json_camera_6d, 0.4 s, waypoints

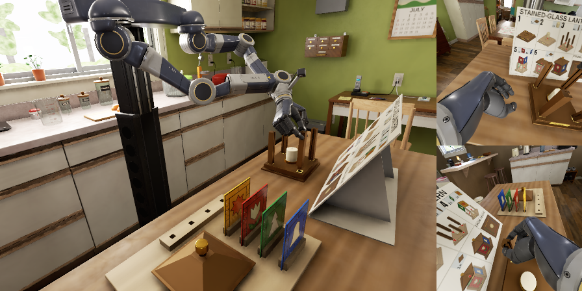R 272 -34 780, 56 81 -17, -70 35 -62, 3, tips 14 33 124, 17 59 125, 7 43 68, -9 40 61, -19 35 59. L 330 -76 1025, -16 94 -32, -96 -7 27, 16, tips 15 -31 124, 21 -62 126, 4 -62 125, -12 -63 122, -28 -65 109. Base. Camera 439, -5 -92 -39
{"right": {"position": [0.272, -0.034, 0.780], "rotation": [0.446, -0.466, -0.764, -0.701, 0.348, -0.622], "gripper": 0.003, "thumb": [0.014, 0.033, 0.124], "index": [0.017, 0.059, 0.125], "middle": [0.007, 0.043, 0.068], "ring": [-0.009, 0.040, 0.061], "little": [-0.019, 0.035, 0.059]}, "left": {"position": [0.330, -0.076, 1.025], "rotation": [-0.234, -0.346, -0.909, -0.959, -0.071, 0.274], "gripper": 0.016, "thumb": [0.015, -0.031, 0.124], "index": [0.021, -0.062, 0.126], "middle": [0.004, -0.062, 0.125], "ring": [-0.012, -0.063, 0.122], "little": [-0.028, -0.065, 0.109]}, "base": [0.000, 0.000, 0.000]}

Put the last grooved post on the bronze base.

{"right": {"position": [0.270, -0.032, 0.781], "rotation": [0.443, -0.463, -0.768, -0.694, 0.365, -0.621], "gripper": 0.000, "thumb": [0.018, 0.060, 0.113], "index": [0.021, 0.031, 0.112], "middle": [0.007, 0.043, 0.069], "ring": [-0.010, 0.041, 0.061], "little": [-0.017, 0.035, 0.060]}, "left": {"position": [0.330, -0.076, 1.025], "rotation": [-0.235, -0.345, -0.909, -0.959, -0.071, 0.275], "gripper": 0.016, "thumb": [0.015, -0.031, 0.124], "index": [0.021, -0.062, 0.126], "middle": [0.004, -0.062, 0.125], "ring": [-0.012, -0.063, 0.122], "little": [-0.028, -0.065, 0.109]}, "base": [0.000, 0.000, 0.000]}
